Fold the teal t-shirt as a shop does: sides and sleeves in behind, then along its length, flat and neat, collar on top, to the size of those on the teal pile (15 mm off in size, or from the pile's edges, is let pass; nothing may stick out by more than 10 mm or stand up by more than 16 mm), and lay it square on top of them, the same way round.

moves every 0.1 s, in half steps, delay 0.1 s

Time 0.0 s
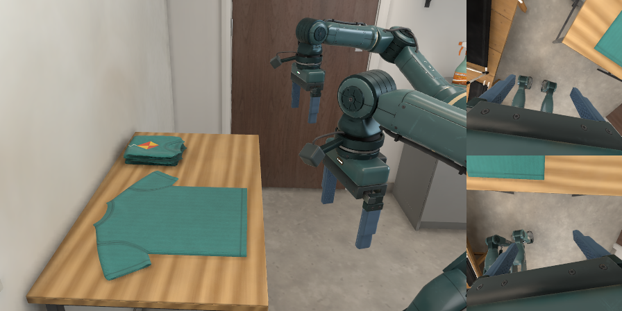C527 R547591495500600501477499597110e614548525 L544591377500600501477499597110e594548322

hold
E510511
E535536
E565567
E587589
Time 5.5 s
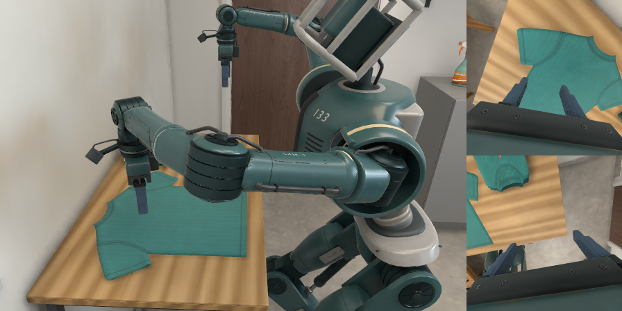C527 R492591573500600501504499600110e566548583 L445622426500600501466499594056e493564369

L476554443498480500493
L477550448498482500500
L480544454500484500496
L485540460500486500500
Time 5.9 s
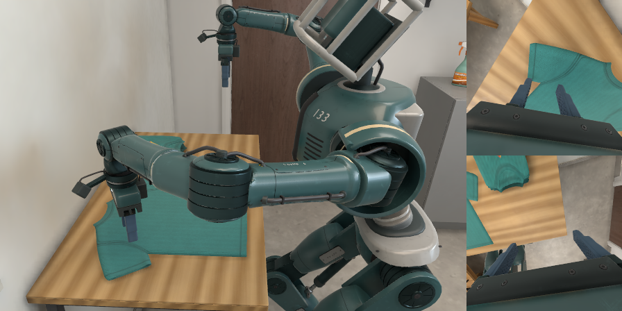C527 R492591573500600501504499600110e566548583 L441633415500600500454500589045e494569364

L485532466500488500500
L491518481
L497506492
L500500498
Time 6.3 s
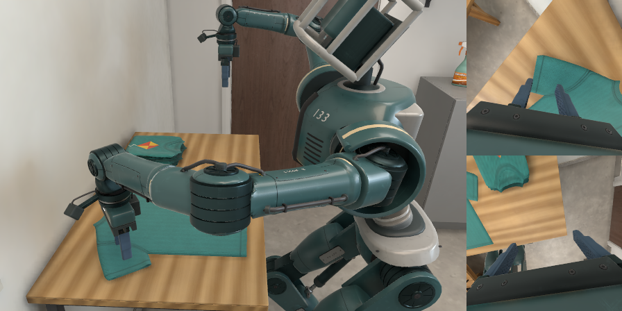C527 R492591573500600501504499600110e566548583 L439637410500600500449500586045e495571362

L500500500
hold
R500502500
R500506502498504500500
R502512504494506501500
R503518508490510501500
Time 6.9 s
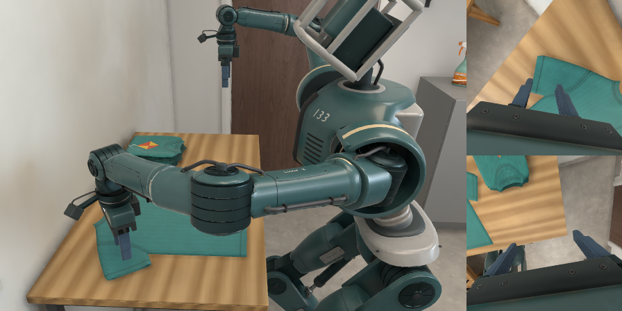C527 R493591573500600500506500600110e566549583 L439637410500600500449500586045e495571362

R503524508488512502500
R503530506486516502500
R500538502484518502500
R498546500480520503500
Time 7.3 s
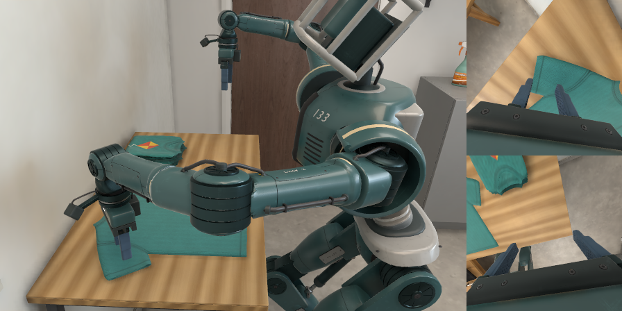C527 R493597574498600491515509598110e568557587 L439637410500600500449500586045e495571362

R495552493478520501500
R492556485476520499500
R486562472473520497500e492580513
R479564460471518496500e479588509
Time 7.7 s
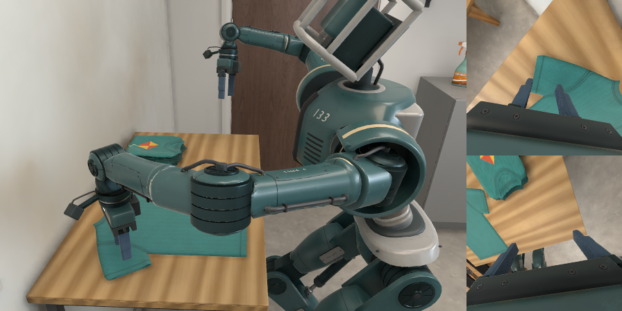C527 R492608572496597475529525592110e567572590 L439637410500600500449500586045e495571362

R471566445471516494500e469592506
R465562432471514492500e459590497
R458556413471508492500e450586490
R454552395470504490500e437584482
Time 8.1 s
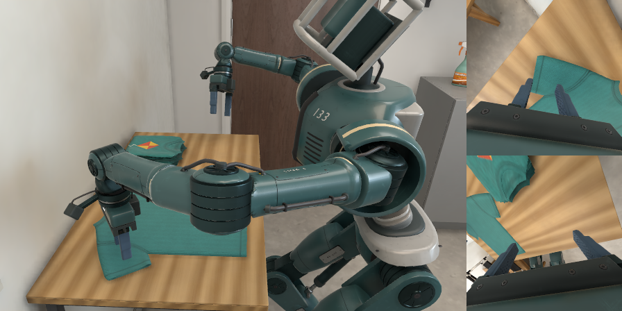C527 R485621559496589455541542581110e559591589 L439637410500600500449500586045e495571362

R452542377472502489500e426578473
R452530365476498489500e419570464
R454518351480492488500e405558454
R461506340484488488500e398546445
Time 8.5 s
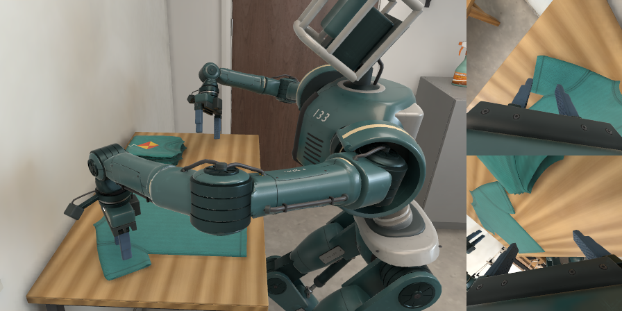C527 R476629532504580440544553573110e541606582 L439637411500600500449500586045e495571362

R471496334490486487500e395532437
R482486327494484489500e392518427
R494478329501482492500e397504421
R508472330505480495500e398488412
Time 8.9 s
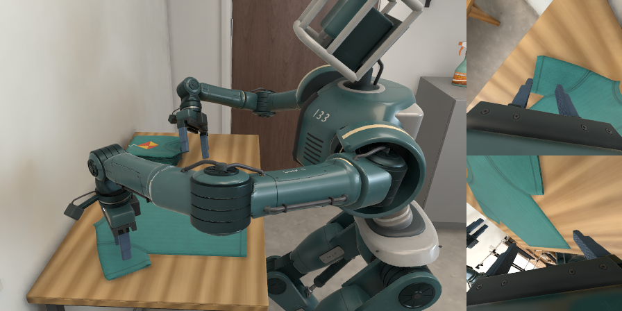C527 R470628496518575437541553574110e519610567 L439637410500600500449500586045e495571362

R522472340512478498500e406472411
R533474351516478500500e416462410
R542478359519480504500e423454403
R552482370521482507500e435448402
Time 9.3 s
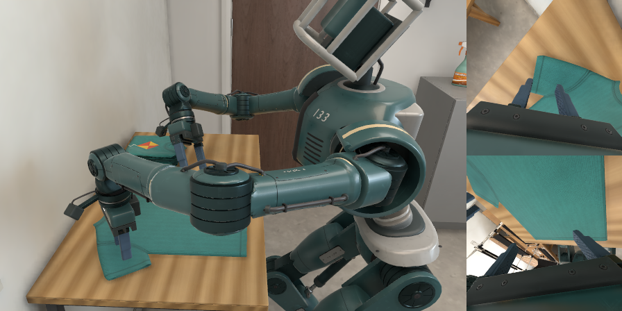C527 R476622463528581448529544585110e500603547 L439637410500600500449500586045e495571362

R556488388523484509500e448442406
R556494404526486513500e458438407
R556502416526488515500e468440411
R554508431526490517500e479442414
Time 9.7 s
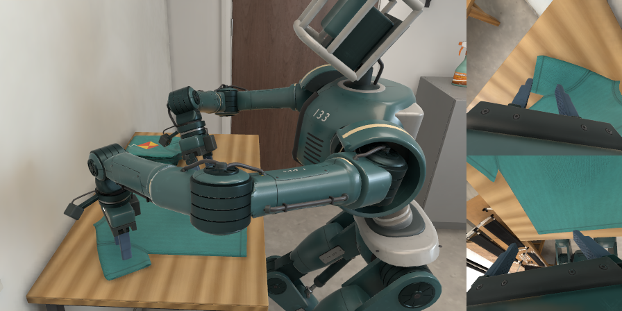C527 R487620441526591467515530594110e491590527 L439637410500600500449500586045e494571362

R549512443524492517500e486440421
R543514456522494517500e493448430
R538516465520494518500e499452432
R533514472518494518500e502456441
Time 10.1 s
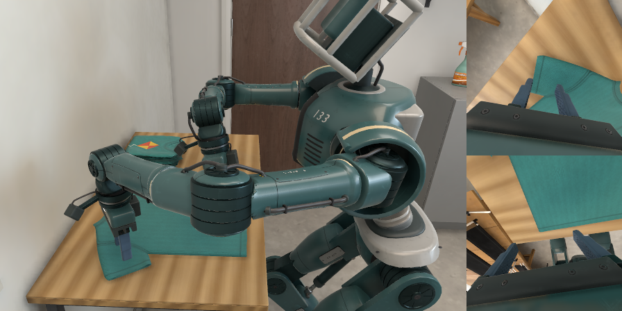C527 R497623429515598485507514599110e489578511 L439637410500600500449500586045e494571362

R524518481516498516500e505464449
R518514486514498514500e507472457
R515514490511498511500e507476463
R511510493509498509500e507480473
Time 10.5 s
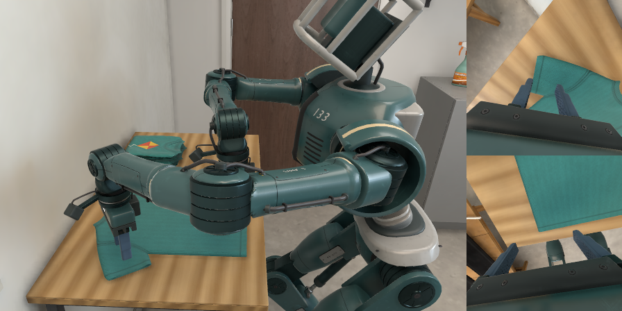C527 R502626425504600497504503600110e491572501 L439638410500600500449500586045e495571362

R505506495505500505500
hold
hold
R500500500500500500500
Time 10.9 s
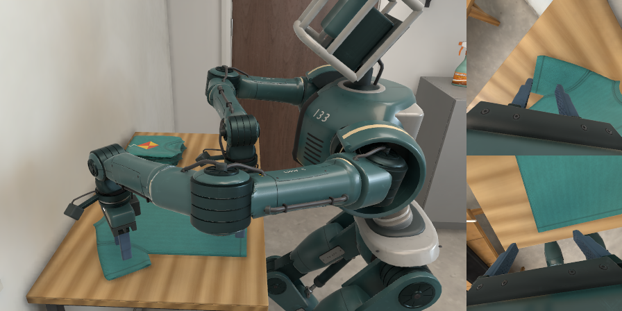C527 R503628425500600500503500600110e491571499 L439637410500600500449500586045e495571362

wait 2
R500508500500500500491 L500504500
R500516502500500500478 L500508500
R500524502 L500512500
R498526502500500500474 L500514500
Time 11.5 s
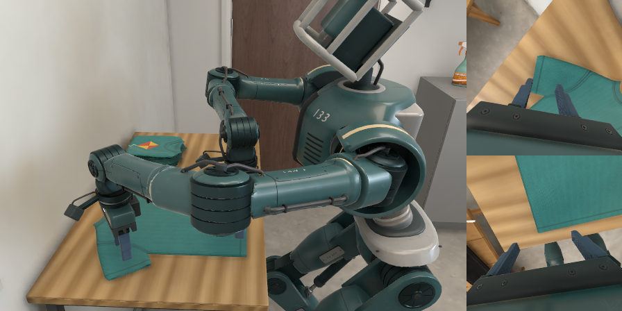C527 R504630425500600500503500600095e491572499 L439638410500600500449500586045e494572362

R498530502 L500516500
R498532502500500502476 L500518498
R498534502 L502518498
R498534500500500500478 L502518500
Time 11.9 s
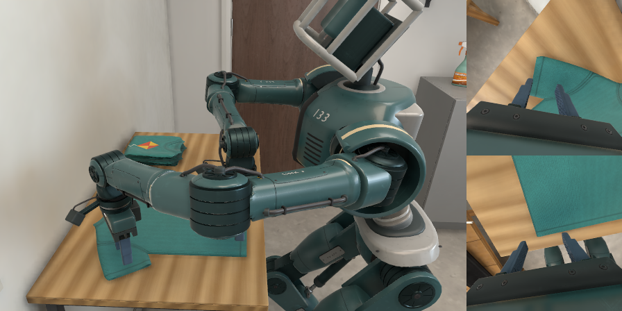C527 R503636425499600500503500600060e490576499 L439642410500600500449500586045e494573362

R498534500 L500518500
R500534500500500500492 L500518500
R500532500 L500516500
R500528500 L502514500500500502500
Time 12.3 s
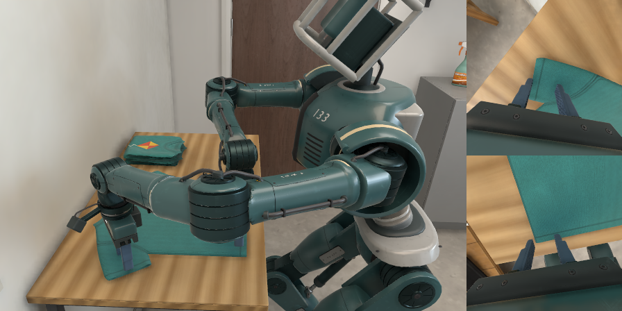C527 R503643425500600500503500600040e490579499 L439646410500600500449500586045e494575362

R500524500 L500512500
R500520500 L500510500
R498512500 L500506500
hold
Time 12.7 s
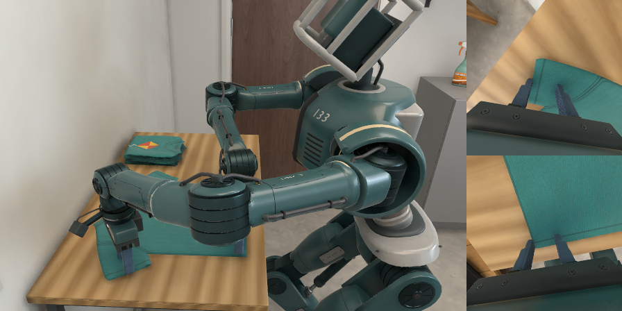C527 R503648425500600500503500600040e490582499 L439648410499600500449500586045e494576362

R500500500
hold
L500502500
R500502500 L500504500
R500504500 L500506500
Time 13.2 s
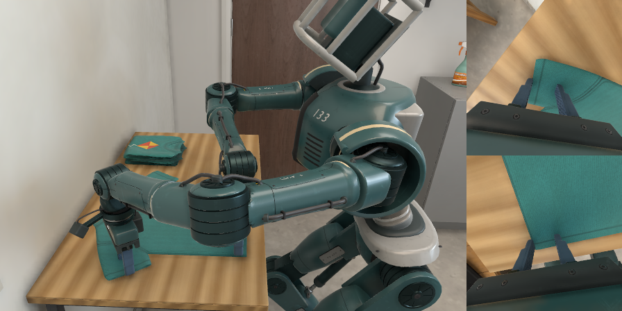C527 R503648425500600500503500600040e490582499 L439648410499600500449500586045e494576362

R500506500 L500506500
R500506500 L500508500
R500508500
R500508500 L500508500
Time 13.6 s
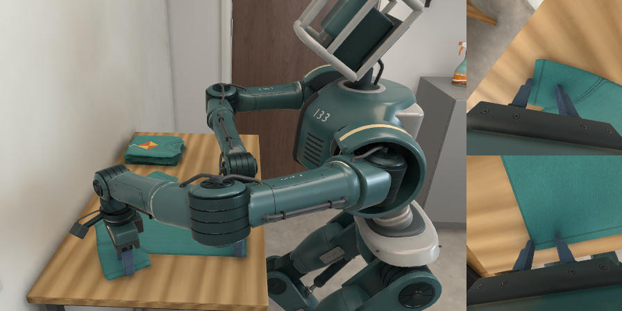C527 R503650425500600500503500600040e490583499 L439649410499600500449500586046e494576362

R500506500
R500506500
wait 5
R500506500500500500495 L500508500500500500494
L498508502
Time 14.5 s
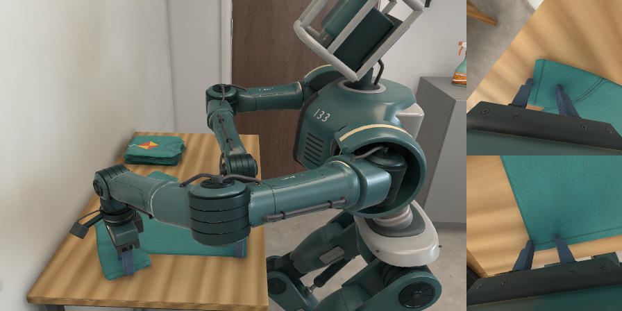C527 R503650425499600500503500600040e490583499 L439649410499600500449500586046e494576362

R498506502500500500492 L498508502500500500493
R499506504 L499508504
R499506504498500500497 L499508504500500498497
R499506506 L499508504
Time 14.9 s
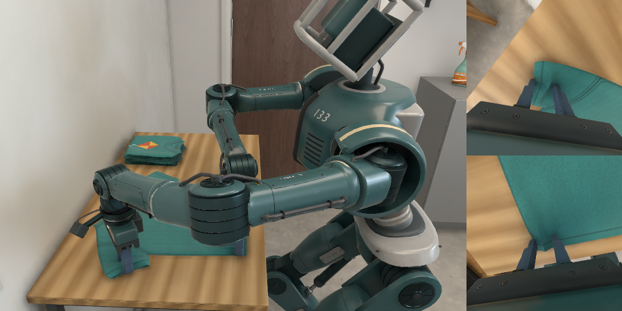C527 R503650426499600501503499600029e490583499 L439649411499600500449500586033e493576363

R499506506500500498497 L499508504500500500495
R499506506 L497508506
R499506506500500500497 L497508506500500500496
hold
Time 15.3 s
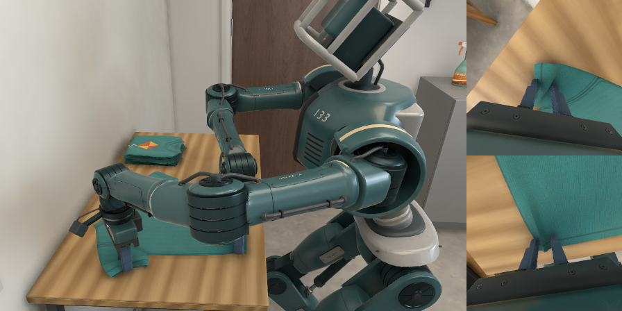C527 R503650427500600500503500600022e490583500 L438649412499600500449500586024e493577364

R499506506500500500497 L499508504500500500496
R499506506 L499508504
R499506506500500500496 L497508504502500498496
R499506506 L497508506
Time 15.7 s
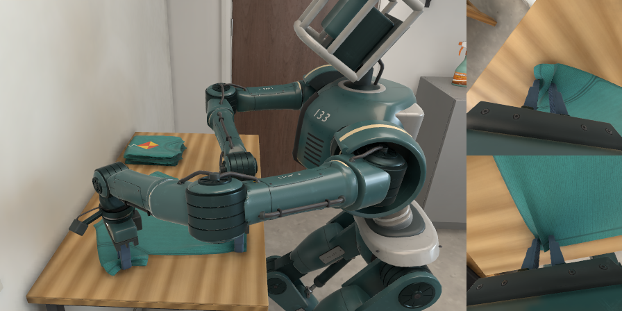C527 R503650427500600500503500600016e490583501 L438649412499600500449500586017e493577365

R499506506500500500497 L497508506500500500495
hold
R499506506502500500494 L499508504500500500494
R499506510502500500494 L497508506500500500494
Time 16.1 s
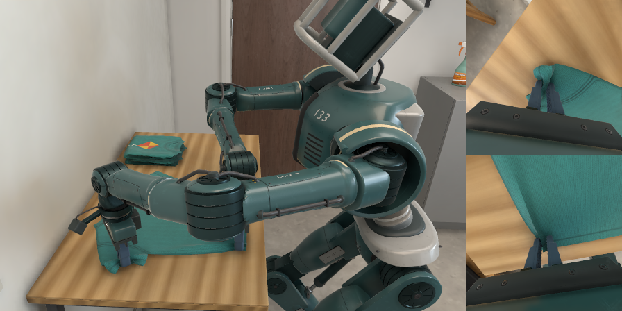C527 R503650428499600500503500600008e490583502 L437649413499600500449500586008e492577366

R499508510 L497508508
R499506508 L497508506
hold
hold
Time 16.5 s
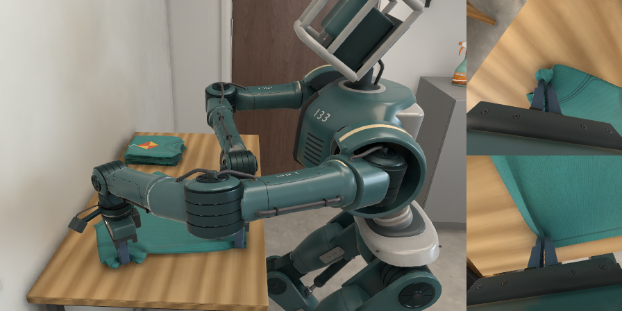C527 R503650429499600500503500600004e490583503 L437649414499600500449500586004e492577367

hold
R501508504
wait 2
R501504504498500498500 L498498502500506498500
R501502504494500499500 L498488502502514498500
R499498504492500499500 L499478504500516500500
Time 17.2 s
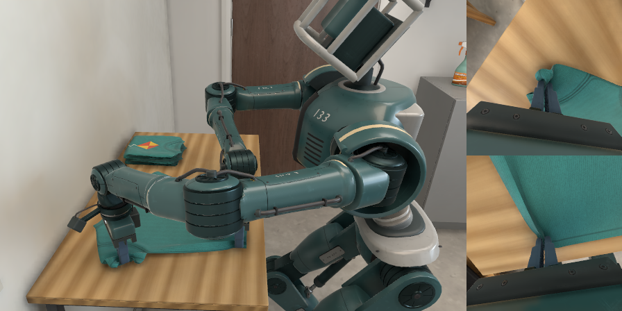C527 R503650430500600497503503600004e490583505 L436648415500600500453500588004e491577367

R501494504492500499500 L501470506500516500500
R501492504490500499500 L500466514500520500500
R501490504488500502500 L500466518500522498500
R499490504486500502500 L501466522498522498500
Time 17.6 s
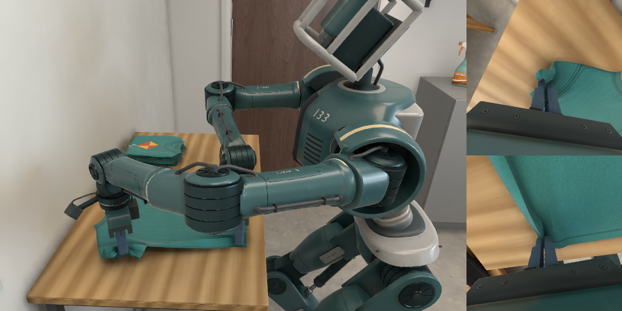C527 R503648430500600490503510599004e489583509 L436641417501600500465500594004e491574368

R501490506484500500500 L502466528496522499500
R499490508484500500500 L500468534496524501500
R499492508486500500500 L501472540496526501500
R499492508484500500500 L502474546496526499500
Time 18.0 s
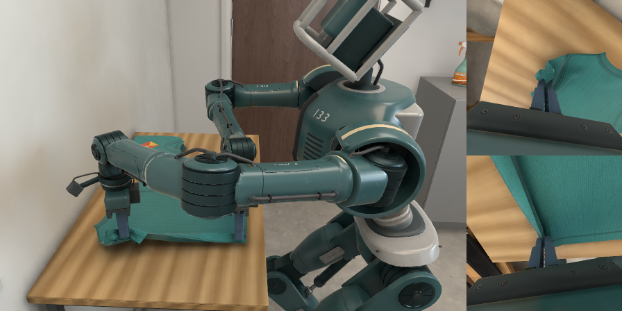C527 R503646432500598479503521598004e489584517 L437634424500600497482503598004e490571374

R501492510484500500500 L502480550496526499500
R502494512484500500500 L503484554494526499500
R500496512484502502500 L503490556494528501500
R500498514482502502500 L501496558492528501500
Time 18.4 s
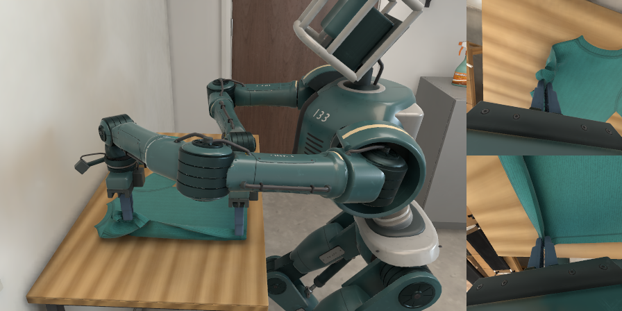C527 R503645434499595468503532595004e490587526 L437631435500600493502507600004e487569384

R500498512482500500500 L501502558492528501500
R500498512482500500500 L503508556492528501500
R501500510484500500500 L503512554492528501500
R501502510484500500500e513508541 L502518548490526503500
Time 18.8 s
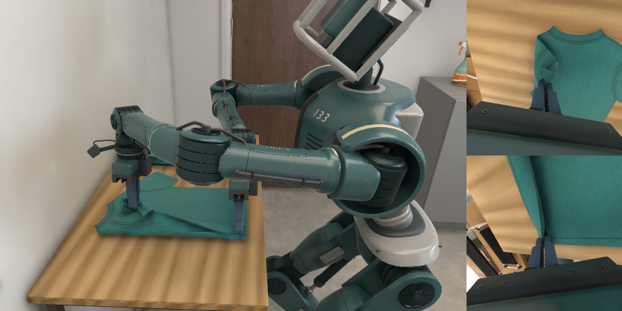C527 R503644436499590456503544590004e493590535 L438632447498599487521513597004e486570396

R499502508484500500500e515512536 L501522542490526503500
R499504508484500502500e517518534 L501526536490524503500
R501506508486500502500 L500528532491524505500
R501506508486500502500 L501528526491524505500
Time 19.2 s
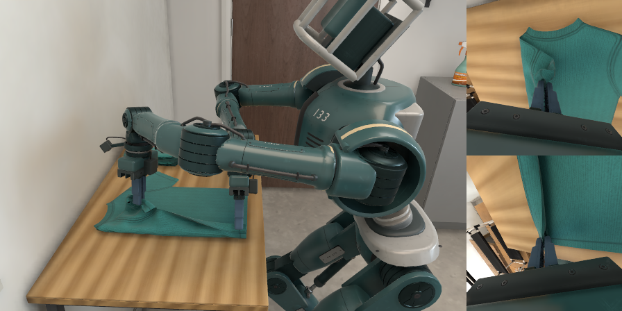C527 R503645438498584446503554584004e496593543 L438637455492598481538521590004e486573406

R501504504488500500500 L503528520493522505500
R500504502488500500500 L502528514493520505500
R498504502488500500500 L501526510493518505500
R500504502490500501500 L501522506493516505500
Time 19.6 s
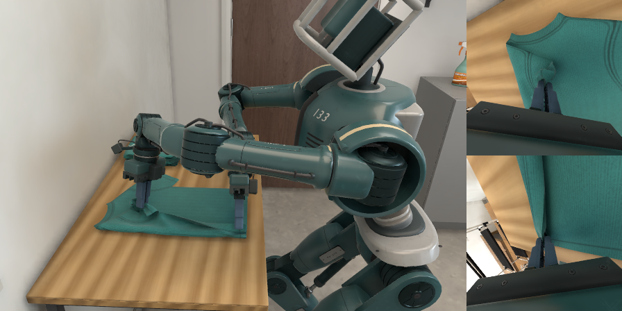C527 R503646439498579439503561579004e499597548 L438643458486596477550527582004e486575409

R500504500492500501500 L500520502494512503500
L500512502496508502500
hold
L500500500
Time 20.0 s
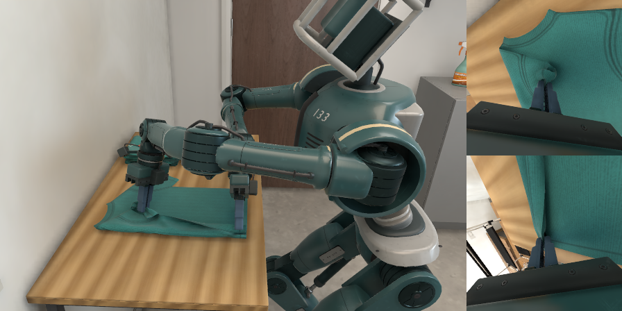C527 R503646439498577436502564577004e500598549 L438645459482595475554531578004e486576411

hold
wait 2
R500498498500500500509
R499496496500500500518 L498500498
R499494496
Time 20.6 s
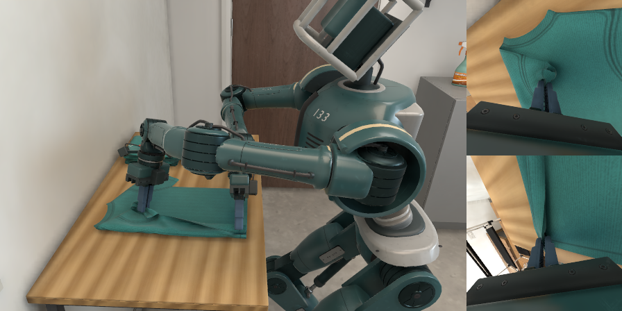C527 R503646439498577436502564577014e500598549 L438645458482595475554531578004e486576410

R499492496500500500517 L498502496
R499492496 L498502496
R499492494500500500509 L497500494
R499494494 L498500496
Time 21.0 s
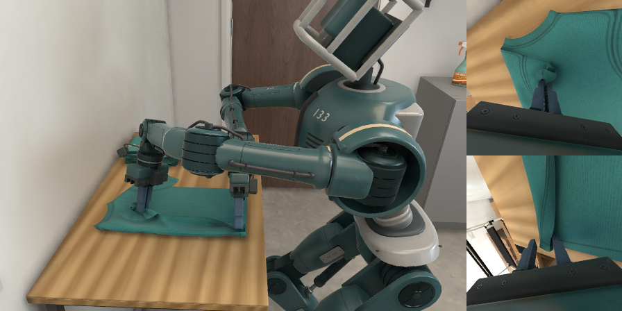C527 R503644438498577436503564577040e500597548 L437645458482595475554531578004e486576410

R499494496 L498500496
R500496498
L498500498
hold
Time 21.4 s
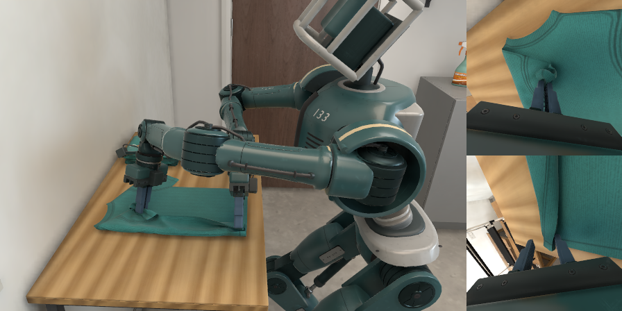C527 R503643437498577436503564577040e499597548 L437645457482595475554531578004e486576410

hold
hold
R500502502512500498506
R499504504526500499514
R499506504534500500500
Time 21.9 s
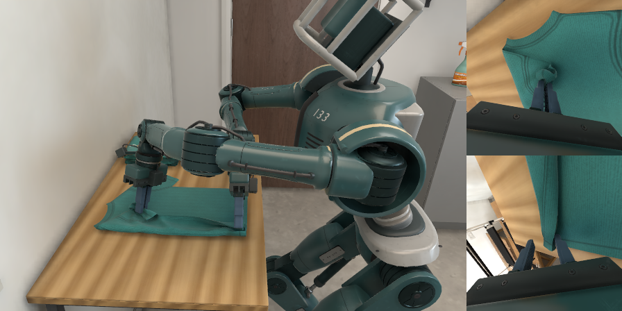C527 R503644437498580440503560580048e497595544 L437645457482595475554531578004e486576410

R499506506538500499510
R499504508540500497500e472452439
R499502510540500497508
R499502510538500497500
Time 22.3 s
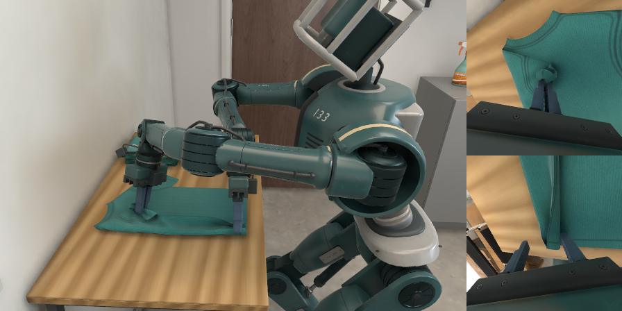C527 R503645439499593464504536593067e492586531 L437645457482595475554531578004e486576410

R499504510538498499500
R497502506538498499500
R499500504538500499500
R501500506534500498500
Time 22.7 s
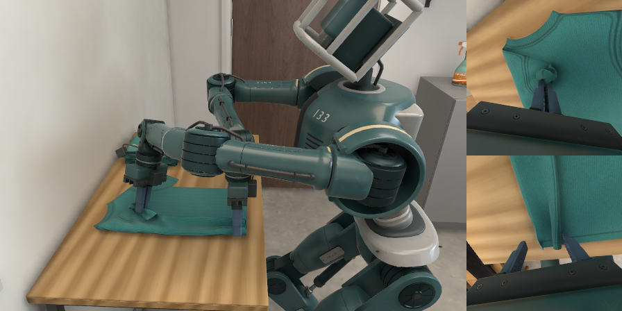C527 R502645441500600491503509600070e489580518 L437645457482595475554531578004e486576410

R501500508530500498500
R500500512520500499500
R500500516
R501500520502500500500
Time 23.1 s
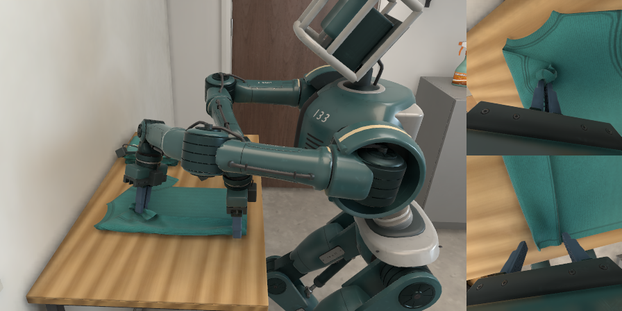C527 R502645443500600510504490599070e489578512 L437645457482595475554531578004e486576410

R501502522
R501504522
R501504522
R501506522
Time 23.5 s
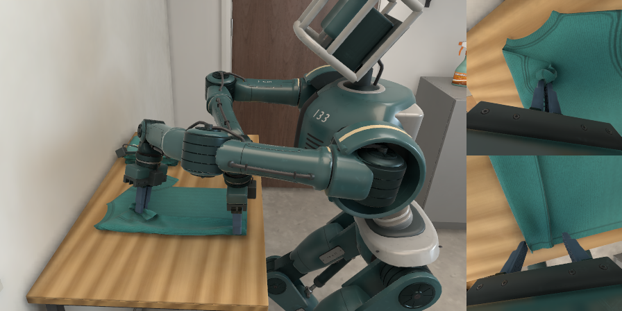C527 R502646447501599510503490599070e489578516 L437645457482595475554531578004e486576410

R501506520
R501506522e502492516
R501504522e502490518
R501504522e502498518
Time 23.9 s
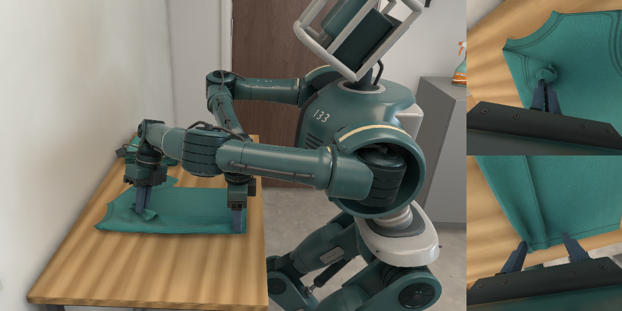C527 R502647452500599510503490599070e490577520 L437645457482595475554531578004e486576410

R501504522
R501502520
R501502520
R501500522
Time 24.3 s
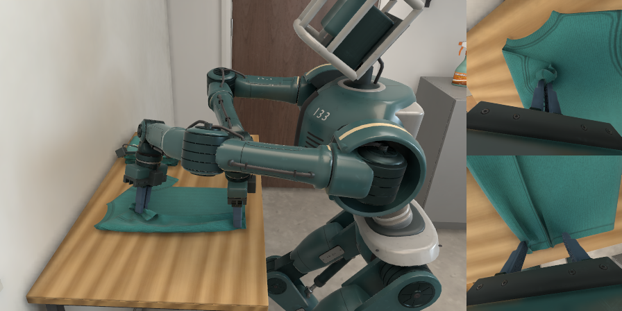C527 R503647456501600510503490599070e490577524 L437645457482595475554531578004e486576410

R501500522
R501500522
R501500522
R501500522
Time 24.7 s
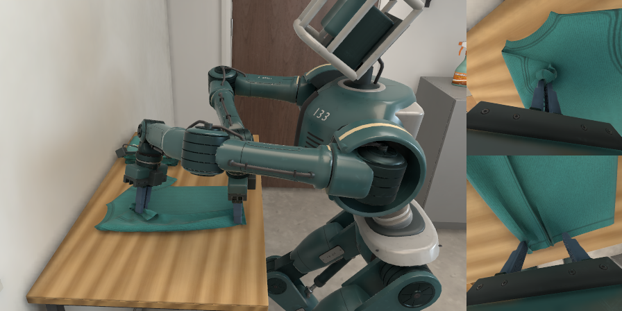C527 R503647461501600510503490599070e491577529 L437645457482595475554531578004e486576410

R501498520
R501492520
R501486520
R500480516
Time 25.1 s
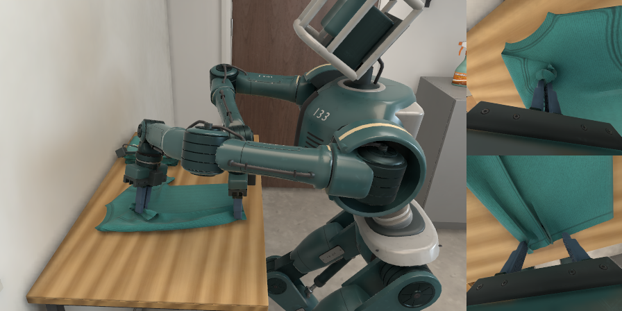C527 R503646465501600510503490599070e492576534 L437645457482595475554531578004e486576410

R502478512
R501484508
R500494502
hold
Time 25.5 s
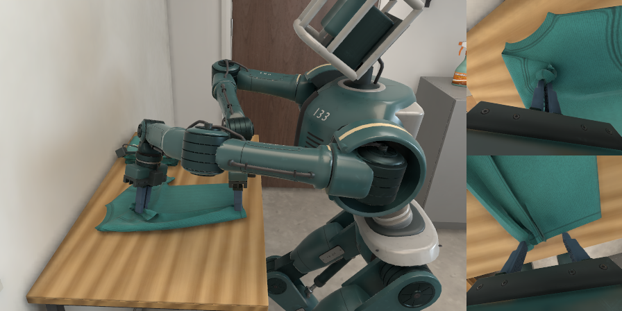C527 R503643467501599510503490599070e493574536 L437645457482595475554531578004e486576410

hold
R500500498498496500494
R498500496496492501485
R495498495496488501500
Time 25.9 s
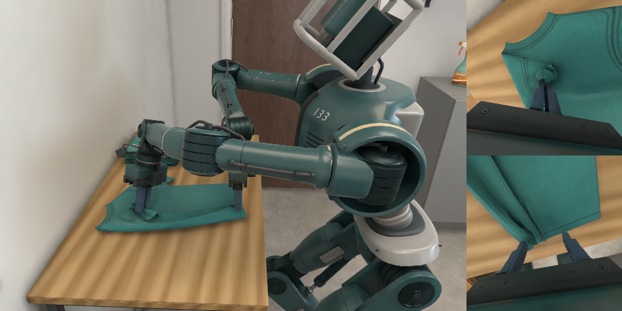C527 R503643467500600509502491600062e493575536 L437645457482595475554531578004e486576410

R495498493494486499487
R495498493494484499500
R495498493494484499490
R495498493494484501500
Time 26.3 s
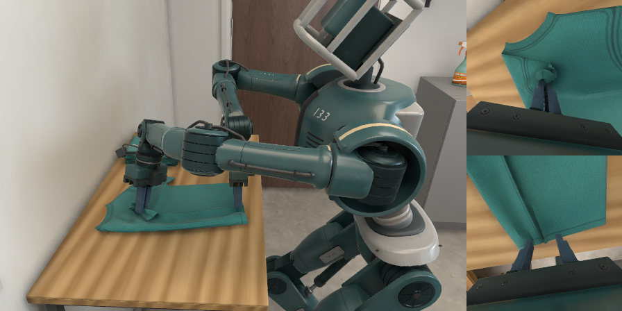C527 R502642466500600505491495599040e493575537 L437645457482595475554531578004e486576410

R493498493492484501494
R495498493494486501500
R497498494496490499500
R498498496498494498500
